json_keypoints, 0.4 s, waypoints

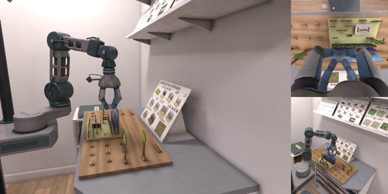R 430 -136 176, -1 0 -100, 82 58 -1, 28, tips 0 -24 157, 24 0 157, 0 23 157, -24 0 157. Base. Camera 200 -1030 410, 42 88 -20, 90 -43 1
{"arm": {"points": [431.2, -135.7, 296.0, 410.8, -149.6, 176.2, 449.8, -122.2, 175.9], "thumb": [0.0, -23.5, 157.4], "index": [23.6, 0.0, 157.2], "middle": [0.0, 23.1, 156.9], "ring": [-23.6, 0.0, 156.9]}, "base": [0.0, 0.0, 0.000]}

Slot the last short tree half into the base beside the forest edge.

{"arm": {"points": [434.4, -296.6, 277.8, 414.4, -310.5, 157.9, 453.3, -283.2, 157.6], "thumb": [0.0, -23.1, 157.3], "index": [23.2, 0.0, 157.2], "middle": [0.0, 22.8, 156.9], "ring": [-23.8, 0.0, 156.9]}}
